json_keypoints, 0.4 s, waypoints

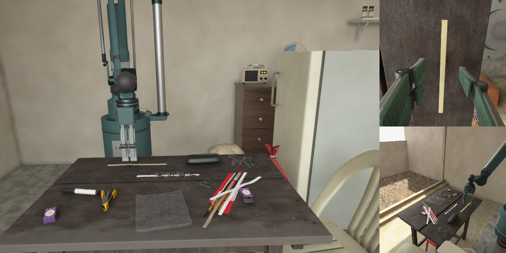R 501 126 59, -1 0 -100, -100 0 1, 70. Camera 1593 365 474, -96 2 -27, 2 100 -2
{"arm": {"points": [501.8, 126.0, 179.3, 545.6, 125.9, 58.9, 456.0, 125.5, 59.7]}}

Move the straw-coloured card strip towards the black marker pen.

{"arm": {"points": [501.1, 125.7, 255.3, 570.8, 125.9, 135.2, 430.8, 125.4, 135.5]}}
